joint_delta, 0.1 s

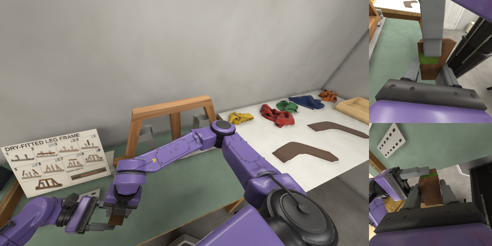R joints 80 21 95 120 56 82 99, 328 108 250, -1 46 -89, -41 -81 -41, 48. L joints 52 71 107 115 -18 -81 110, 335 135 212, -41 -81 -42, -89 45 2, 50. Torso joints 755. Base. Head -28 42. Camera 124 -39 758, 66 -35 -67, -47 -88 0

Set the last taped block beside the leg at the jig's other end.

R500499499499499500501471 L500500500500501499499490
